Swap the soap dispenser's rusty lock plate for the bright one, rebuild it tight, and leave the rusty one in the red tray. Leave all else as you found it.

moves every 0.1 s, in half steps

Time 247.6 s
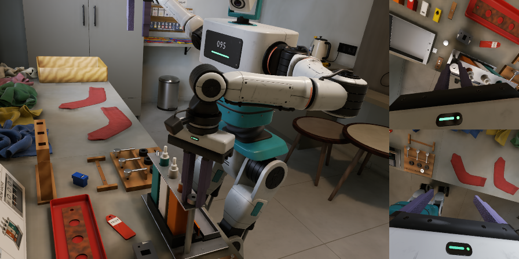C524 R449546568500600500447500585128e458509636 L508609400501600501423500563025e580545417

L498500498498610502500e502496500
L498500498498584502500
L498500498500540502500
hold
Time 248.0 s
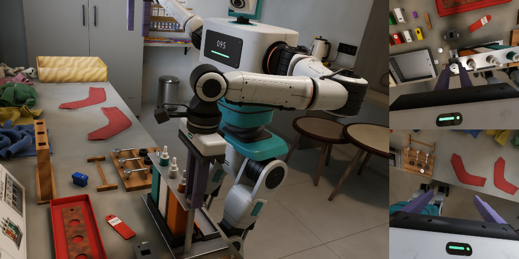C524 R449546568500600500447500585128e458509636 L508609399501600500462500592025e581544417

hold
L496500499500500502512
hold
hold
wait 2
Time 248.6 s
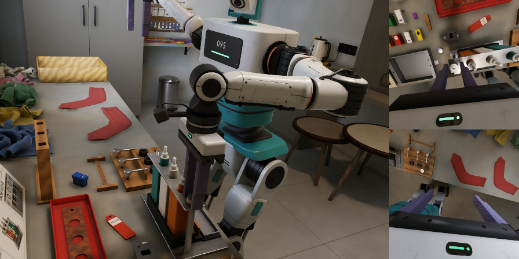C524 R449546568500600500447500585128e458509636 L508609399500600500462500593037e581544417

L500500500500498500500
L502500500500490500500
L500500500500452500500
L500500500500412500500
